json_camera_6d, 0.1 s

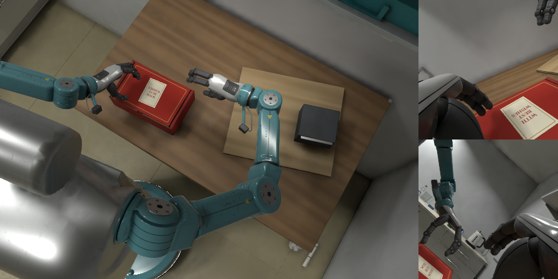R -31 -160 1225, -66 -13 74, -60 -49 -63, 60, tips 15 9 124, 21 84 125, 4 84 125. L -250 -169 1305, 46 24 85, -46 89 0, 60, tips 15 -9 124, 21 -84 125, 4 -85 125. Base. Camera 1328, 0 -27 -96
{"right": {"position": [-0.031, -0.160, 1.225], "rotation": [-0.441, 0.863, -0.246, -0.603, -0.488, -0.632], "gripper": 0.060, "thumb": [0.015, 0.009, 0.124], "index": [0.021, 0.084, 0.125], "middle": [0.004, 0.084, 0.125]}, "left": {"position": [-0.250, -0.169, 1.305], "rotation": [0.755, 0.396, -0.523, -0.464, 0.886, 0.001], "gripper": 0.060, "thumb": [0.015, -0.009, 0.124], "index": [0.021, -0.084, 0.125], "middle": [0.004, -0.085, 0.125]}, "base": [0.000, 0.000, 0.000]}

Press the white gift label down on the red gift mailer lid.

{"right": {"position": [-0.031, -0.160, 1.225], "rotation": [-0.441, 0.863, -0.246, -0.603, -0.488, -0.631], "gripper": 0.060, "thumb": [0.015, 0.009, 0.124], "index": [0.021, 0.085, 0.125], "middle": [0.004, 0.085, 0.125]}, "left": {"position": [-0.254, -0.173, 1.296], "rotation": [0.755, 0.396, -0.523, -0.464, 0.886, 0.001], "gripper": 0.061, "thumb": [0.015, -0.009, 0.124], "index": [0.021, -0.085, 0.126], "middle": [0.004, -0.085, 0.126]}, "base": [0.000, 0.000, 0.000]}
